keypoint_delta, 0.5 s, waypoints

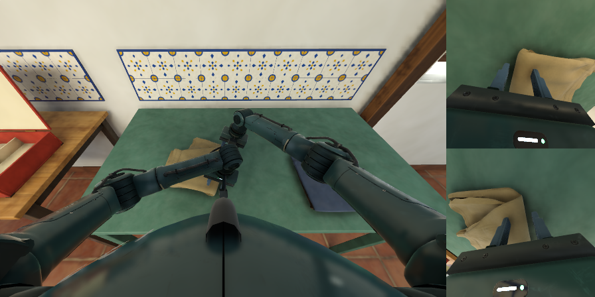R 20 542 477, -26 96 7, 93 27 -24, 45. L -30 549 300, -25 96 9, -94 -26 23, 45. Base. Head 0 48. Camera 1382, 0 74 67, 100 0 0

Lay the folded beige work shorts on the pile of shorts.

R500504500501500500501500500 L500503500500499500500499500 B500500500
